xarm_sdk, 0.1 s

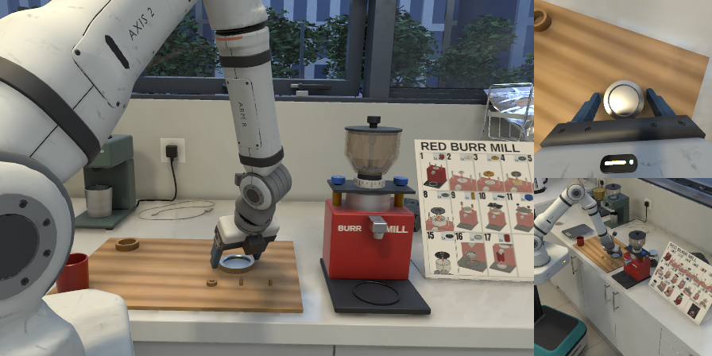R 395 405 828, -4 58 -82, 100 8 1, 84. Base. Camera 154 -308 1158, 39 90 -21, 92 -39 2
arm.set_servo_cartesian([395.1, 405.0, 828.0, 179.5, -35.4, 94.8])
arm.set_gripper_position(646)
base.move(0.0, 0.0, 0.0)

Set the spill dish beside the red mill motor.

arm.set_servo_cartesian([395.2, 405.2, 827.9, 179.8, -34.7, 94.6])
arm.set_gripper_position(468)
base.move(0.1, 0.0, 0.0)
